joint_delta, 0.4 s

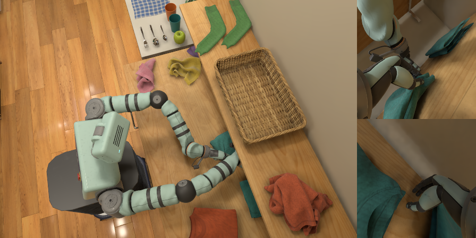R joints 121 38 -118 41 125 -48 42, 816 -187 834, 3 1 -100, 100 -1 3, 28, tips 13 19 105, 18 60 105, 3 60 105. L joints 119 20 -98 76 38 -60 119, 689 -161 840, 52 -22 -83, -77 31 -56, 1, tips 13 -32 104, 18 -45 106, 3 -45 106. Torso joints 89. Base. Camera 414 -392 2130, 8 37 -93, 96 -28 -4

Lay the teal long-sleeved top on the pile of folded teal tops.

R493478498493488506519501t500500500i500500500m500501500 L500500500500500500500499t503475488i498521490m501511494
